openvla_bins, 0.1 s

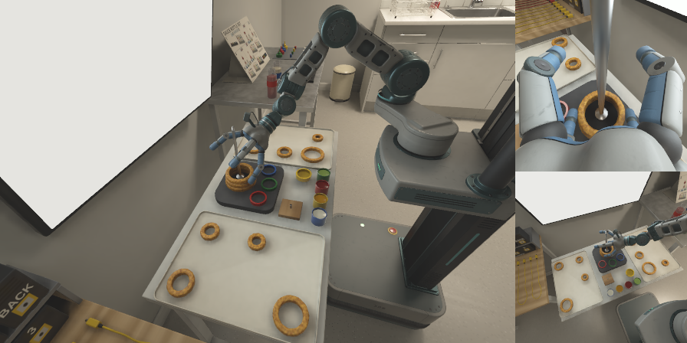R -82 -28 797, -66 75 -6, -14 -4 99, 151, tips 0 -85 158, 85 0 158, 0 85 158, -85 0 158. Base. Camera 632, -6 -74 -67

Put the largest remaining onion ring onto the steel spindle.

128 123 124 128 128 128 255 128 125 128 131 128 128 128 131 128 125 128 128 128 128 128
